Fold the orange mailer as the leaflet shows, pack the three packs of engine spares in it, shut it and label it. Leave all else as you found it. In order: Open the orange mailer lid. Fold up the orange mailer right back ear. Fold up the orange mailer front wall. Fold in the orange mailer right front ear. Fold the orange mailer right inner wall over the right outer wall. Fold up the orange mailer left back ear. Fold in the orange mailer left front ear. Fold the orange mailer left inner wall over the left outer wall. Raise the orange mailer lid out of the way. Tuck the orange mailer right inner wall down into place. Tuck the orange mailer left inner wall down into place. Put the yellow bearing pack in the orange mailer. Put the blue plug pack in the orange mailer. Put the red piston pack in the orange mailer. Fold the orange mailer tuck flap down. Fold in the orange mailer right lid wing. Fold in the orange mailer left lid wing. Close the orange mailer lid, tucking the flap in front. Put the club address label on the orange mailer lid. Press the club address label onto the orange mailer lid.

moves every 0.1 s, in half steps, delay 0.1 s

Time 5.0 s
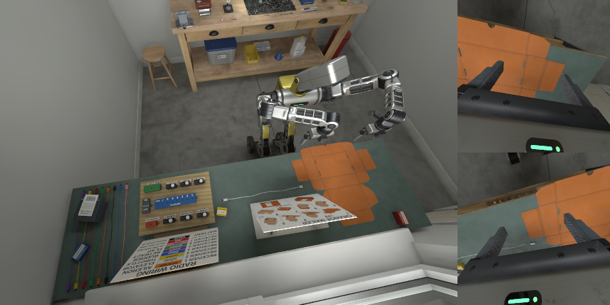C567 R620725359500600500599500513110e554682385 L704734372500600500599500514110e727687439

hold
R474500501492512502500
R434500503480532507500
R408498506472546509500
R402498507472550509500e428476551
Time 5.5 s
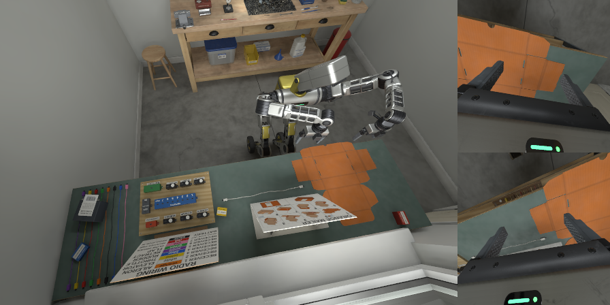C567 R610725360496599491600504497110e548681388 L704734372499600500599501514110e727687439

R402498507472548511500e436478553
R400498507472548511500e442484551
R400498507472548511500e446490549
R400498509472550511500e450496548
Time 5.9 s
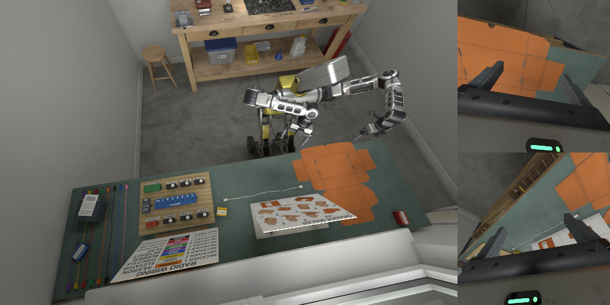C567 R589724361482595474591506460110e533676399 L704734372499600500599501514110e727687439

R402498511470550511500e454500546
R402496511470548511500e456502544
R428496507480534509500e469502531
R468498503492516504500
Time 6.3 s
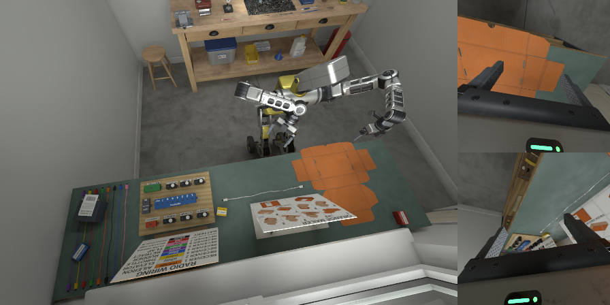C567 R568724364463586464571501429110e522676409 L704734372499600500599501514110e727687439

hold
hold
hold
hold
L500500498498502500500
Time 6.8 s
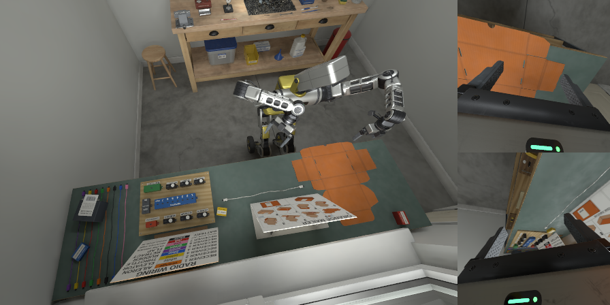C567 R566724364461585464568500427110e520676411 L704734372500600500599500514110e727687439

L502498494494504500500
L502498492492506498500e500496508
L503498488490510498500e498494510
L503496484486512499500e501496514
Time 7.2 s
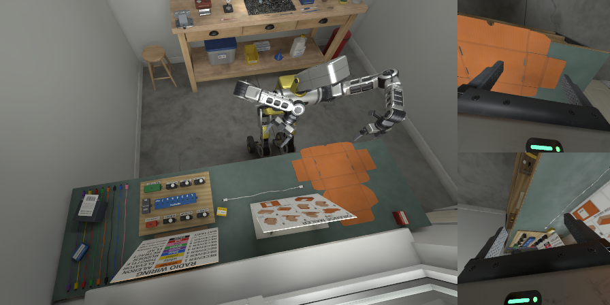C567 R566724364461585464568500427110e520676411 L704734370500600495599500510110e728687440

L503494482482516499500e501498518
L503490480478518497500e501496520
L505488476476522495500e503496522
L505486472472524493500e503496524
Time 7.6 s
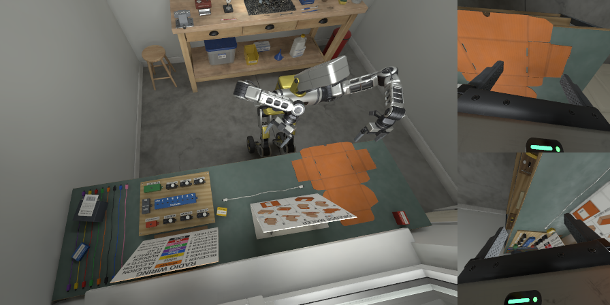C567 R566724364461585464568500427110e520676411 L705732366500598481600499498110e728686444

L505482470470528491500e501498526
L503478468467532489500e501498528
L502478466467534485500e501498526
L500478466465538482500e501500526
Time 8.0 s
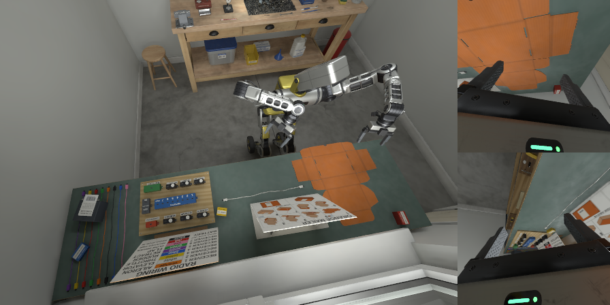C567 R566724364461585464568500427110e520676411 L706728359500591458597489477110e728685449

L496478466465544478500e501500526
L492474466463546474500e501500526
L491470468461546470500e501500528
L487466473458548468500e501502530
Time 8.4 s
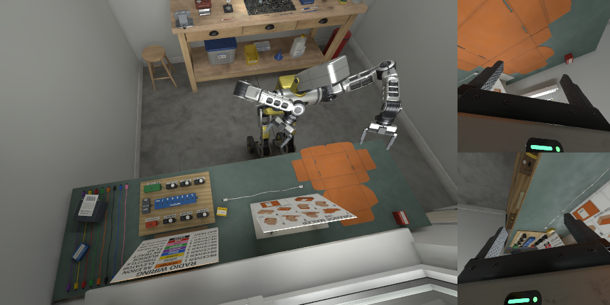C567 R566724364461585464568500427110e520676411 L705723351498576435580462453110e728685455

L481460477456550464500e501504530
L479454481452550458500e501506532
L481444487448546454500e504510536
L486432497442542455500e508516540
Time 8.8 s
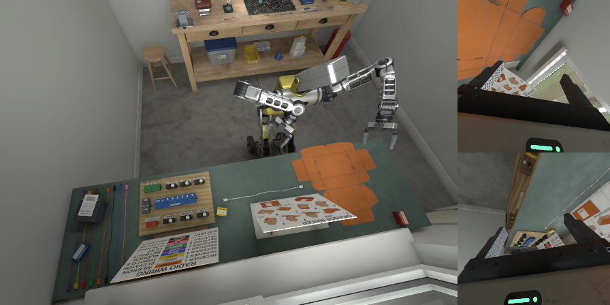C567 R566724364461585464568500427110e520676411 L701714347489552415544426449110e729686461

L488422507436538455500e512524543
L489416519430534455500e514534545
L491410532428528457500e518544543
L504410542430522467500e524558537
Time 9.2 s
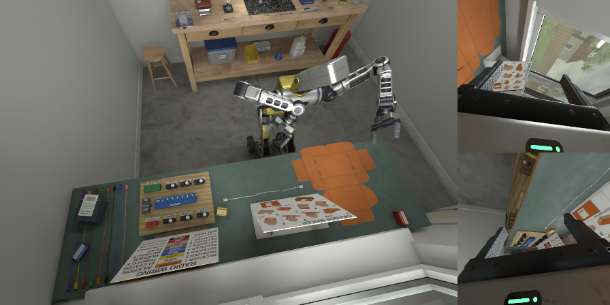C567 R566724364461585464568500427110e520676411 L699696349475511404503401487110e731691470

R500500500 L512418545437518479500e527566529
L508430548441516483500e531576515
L492440550443518483500e530576503
L477454555445522481500e526572493
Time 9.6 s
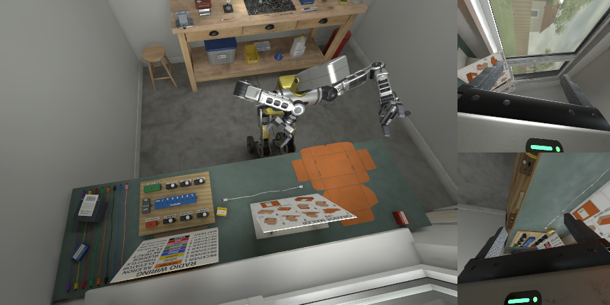C567 R566724364461585464568500427110e520676411 L700679359461472412487407535110e736705477

L463466558447526476500e525574483
L449478558449528472500e523568471
L435492559451530470500e518556459
L423506560452532466500e518550453
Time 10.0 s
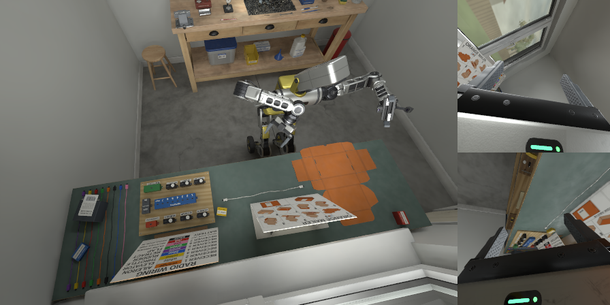C567 R566724364461585464568500427110e520676411 L690673372438451438483432571110e742720473

L415520560454534462500e514542447
L409532560454534458500e509530442
L409546560456536454500e505524438
Re500498498 L411558558458536452500e503510434
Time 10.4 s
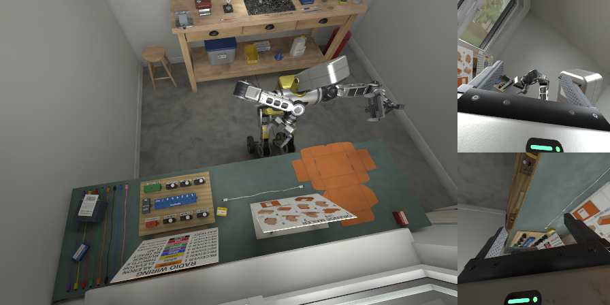C567 R566724364461585464568500427110e520676411 L671678385413458474489466593110e744729462

Re500502500 L414572554460536448500e499498434
L418584552457536442500e495490434
L434592541461532440500e491480436
L451596532463530438500e489472440
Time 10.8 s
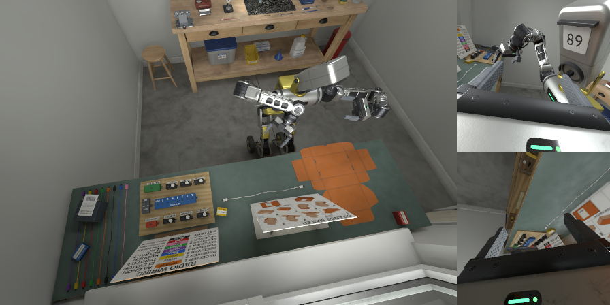C567 R566724364461585464568500427110e520676411 L653694397400494508508497600110e744730448

L465598522465528436500e485462443
L480596511467524435500e484456451
L496592502467522435500e482452459
L512586493469518433500e478448463
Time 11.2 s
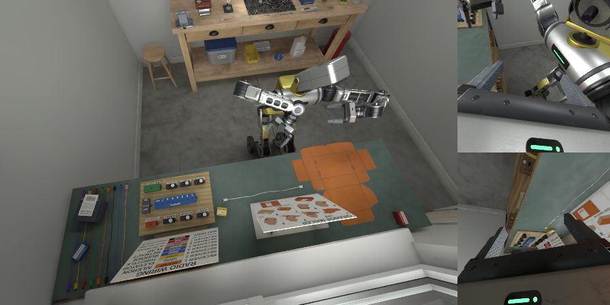C567 R566724364461585464568500427110e520676411 L646715401413545522531514594110e742722436

L525576483471514433500e477446469
L537564474471510435500e477446477
L545552470473508437500e475444483
L553538468475504439500e473444489
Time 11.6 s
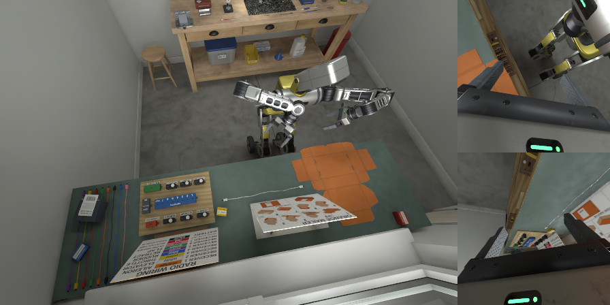C567 R566724364461585464568500427110e520676411 L653731397448584515548514587110e737711429

L556522465475502441500e474446493
L558510465475500445500e474450497
L559500467478498447500e474452501
L559490469480496451500e476456503
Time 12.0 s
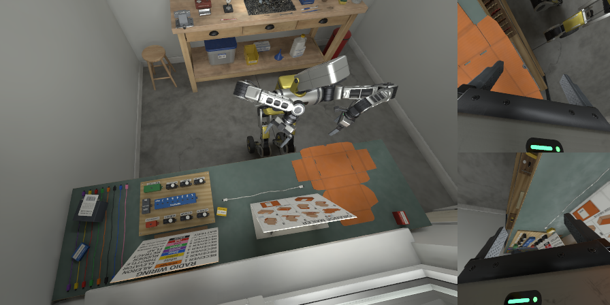C567 R566724364461585464568500427110e520676411 L665736389489599498553507584110e731699428

L555480471480494455500e476460505
L549476476482494459500e478462509
L543474480484494465500e478466509
L539472484485492469500e482472511
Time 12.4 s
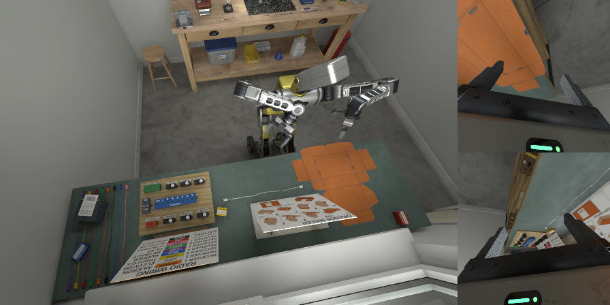C567 R566724364461585464568500427110e520676411 L677732383522596485551502586110e726690429

L535474488487492473500e484476509
L530476491489494476500e486480509
L522478493491496480500e488484507
L516484495493496486500e492488504
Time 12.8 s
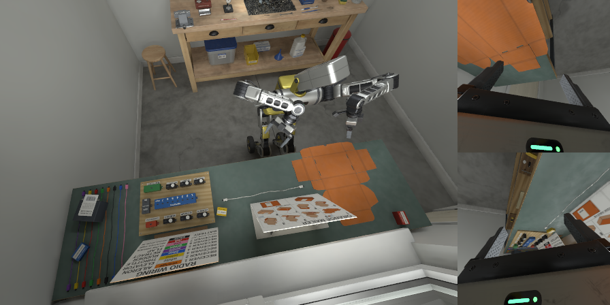C567 R566724364461585464568500427110e520676411 L684726381542588478547500588110e723685431

L510488498496498492500
L506494500498500494500
hold
hold
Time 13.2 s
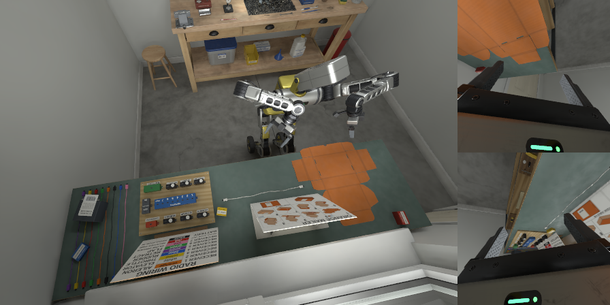C567 R566724364461585464568500427110e520676411 L686724380547585476546500589110e721683432

B500500499
B500500495
B500500488
B500500479
R498500500 L498500498 B500500471
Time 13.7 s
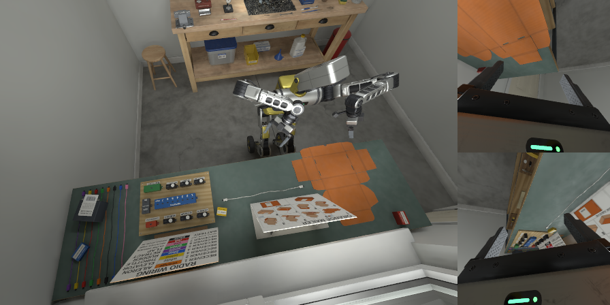C567 R564724365460585465567500426110e520676412 L685724379547585475547500588110e721683430

B500500464
B500500457
B500500450
B500500444
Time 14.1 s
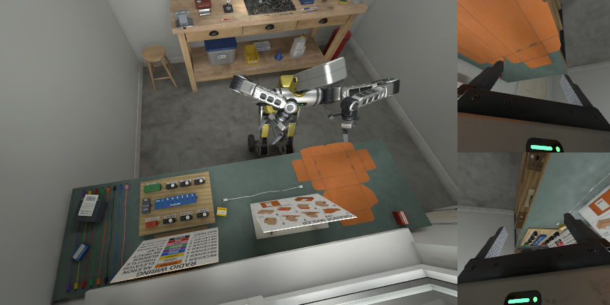C567 R554724370457585469559500419110e515676423 L675724372544585470557500582110e717683418

B500500438
R500500502 B500500433
B500500429
B500500426
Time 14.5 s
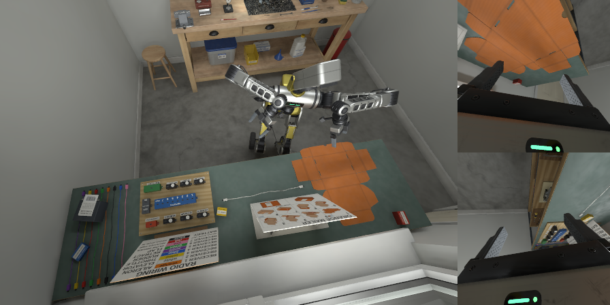C567 R538724383452585478542500409110e509676442 L658724362538585462571500571110e707683400

R498500500 B500500422
L498500500 B500500420
B500500419
B500500418
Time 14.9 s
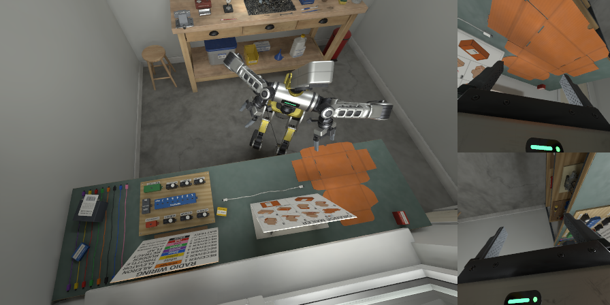C567 R522724403448585490520500402110e508676467 L633724354528585455585500552110e690683380

B500500418
B500500419
B500500420
B500500422
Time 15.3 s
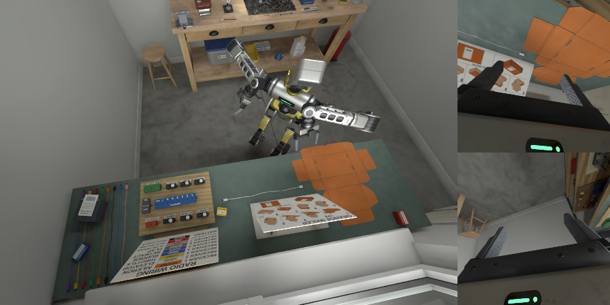C567 R511724428447585503495500400110e513676493 L606724353516585449596500529110e667683363

B500500426
B500500430
B500500435
B500500440
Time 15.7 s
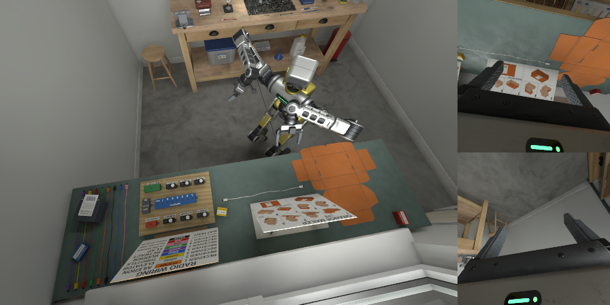C567 R506724452449585515472500404110e523676515 L582724357504585447600500506110e644683353

L502500498 B500500446
B500500452
R502500498 B500500458
B500500465
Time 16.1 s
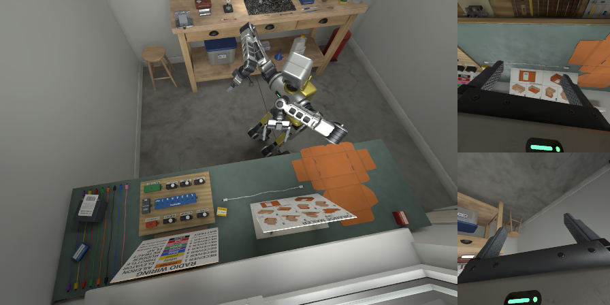C567 R506724470452585523457500410110e534676530 L565724364495585447599500490110e626683350

R500500498 B500500473
B500500481
B500500489
L502500500 B498500496
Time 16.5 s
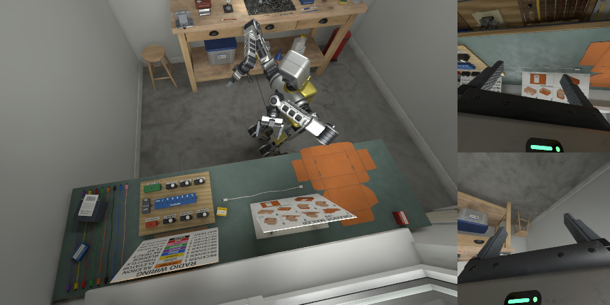C567 R507724479455585527449500414110e540676536 L557724369490585448598500481110e616683349

B491500500
B478500501
R502498500 B463500500
B452500500
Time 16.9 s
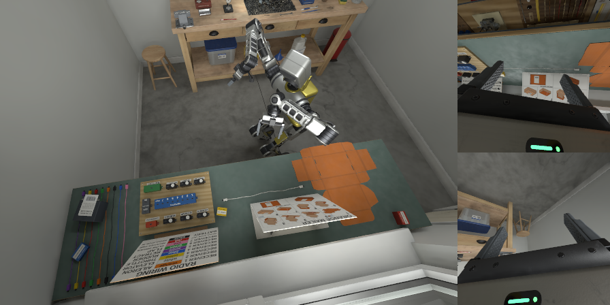C567 R511724482455585528448501414110e544676538 L560724370490585448598500480110e619683351

B444500500
B440500500
B440500500
B444500500
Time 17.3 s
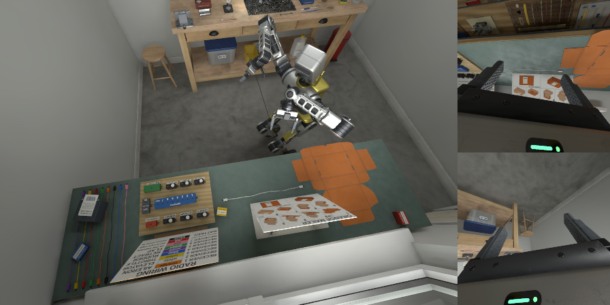C567 R533724491455585528448500414110e566676547 L582724380490585448598500480110e641683360

B450500500
B460500500
B472500500
B486500500
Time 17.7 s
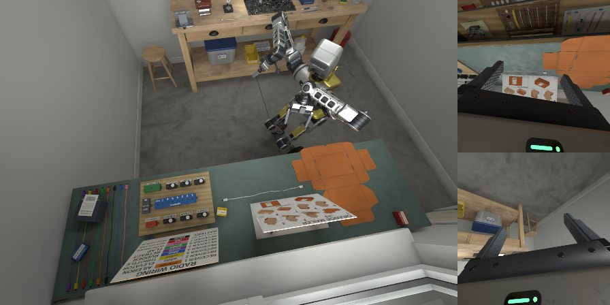C567 R554724500455585528448500414110e586676556 L603724389489585448598500480110e661683369

hold
hold
hold
hold
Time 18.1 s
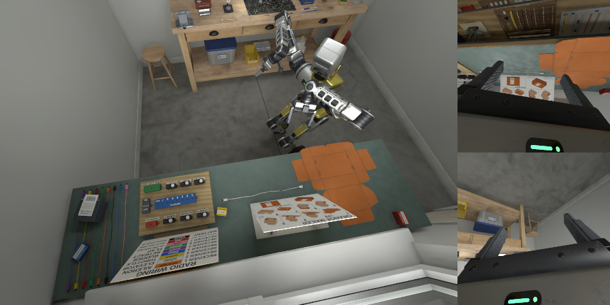C567 R556724501455585528448500414110e589676558 L605724390490585448598500480110e665683370

hold
hold
hold
B500500505
B500500512
